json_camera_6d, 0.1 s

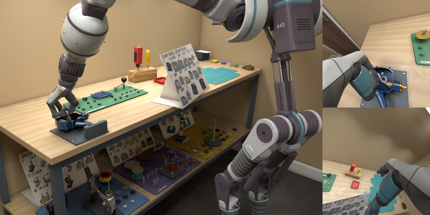R 165 -631 1653, -3 93 37, -43 -35 83, 119, tips 21 -14 152, 30 130 154, 6 130 155. L -391 45 1277, 25 86 44, 96 -19 -18, 0, tips 30 -55 100, 26 -60 154, 8 -55 93. Base. Camera 584, 3 -93 -37
{"right": {"position": [0.165, -0.631, 1.653], "rotation": [-0.900, 0.133, -0.415, -0.435, -0.347, 0.831], "gripper": 0.119, "thumb": [0.021, -0.014, 0.152], "index": [0.030, 0.130, 0.154], "middle": [0.006, 0.130, 0.155]}, "left": {"position": [-0.391, 0.045, 1.277], "rotation": [0.076, -0.469, 0.880, 0.964, -0.191, -0.185], "gripper": 0.000, "thumb": [0.030, -0.055, 0.100], "index": [0.026, -0.060, 0.154], "middle": [0.008, -0.055, 0.093]}, "base": [0.000, 0.000, 0.000]}

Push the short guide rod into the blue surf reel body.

{"right": {"position": [0.165, -0.631, 1.653], "rotation": [-0.900, 0.133, -0.415, -0.435, -0.347, 0.831], "gripper": 0.119, "thumb": [0.021, -0.014, 0.152], "index": [0.030, 0.130, 0.154], "middle": [0.006, 0.130, 0.155]}, "left": {"position": [-0.394, 0.046, 1.277], "rotation": [0.076, -0.468, 0.880, 0.964, -0.191, -0.185], "gripper": 0.000, "thumb": [0.031, -0.056, 0.100], "index": [0.026, -0.058, 0.153], "middle": [0.009, -0.055, 0.093]}, "base": [0.000, 0.000, 0.000]}
